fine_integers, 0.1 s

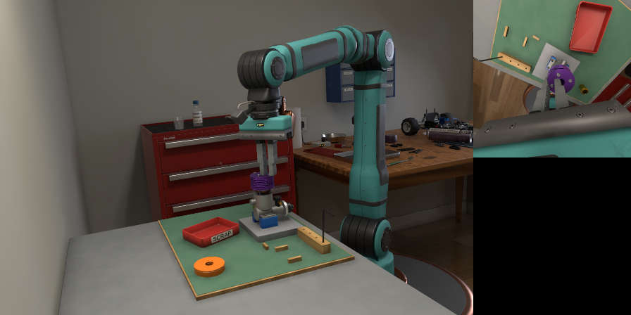R 487 249 156, 0 0 -100, 69 -73 0, 11. Camera 803 1072 372, -28 -94 -20, -95 30 -8
48660,24897,15644,-29188,-11600,21,1142

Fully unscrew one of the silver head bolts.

48652,24888,15622,-28572,-13039,39,1143
